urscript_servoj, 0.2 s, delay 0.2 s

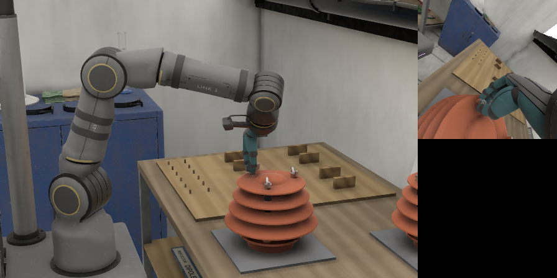R joints 38 9 19 95 33 84 -104, 425 -33 169, 0 -2 -100, 19 98 -2, 7, tips 13 26 104, 20 44 105, 5 46 105. Torso joints 473. Base. Camera -31 -1295 628, 26 92 -28, 96 -28 -1
servoj([0.6625, 0.1585, 0.3321, 1.6551, 0.5755, 1.4576, -1.8106])
rq_move(233)
set_thumb([0.013, 0.026, 0.104])
set_index([0.020, 0.044, 0.105])
set_middle([0.005, 0.046, 0.105])
set_torso([0.473])
set_base([0.000, 0.000, 0.0000])

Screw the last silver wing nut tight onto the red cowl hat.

servoj([0.6834, -0.2129, 0.3342, 2.0406, 0.6442, 0.9059, -1.0564])
rq_move(255)
set_thumb([0.013, 0.041, 0.099])
set_index([0.019, 0.040, 0.103])
set_middle([0.005, 0.039, 0.102])
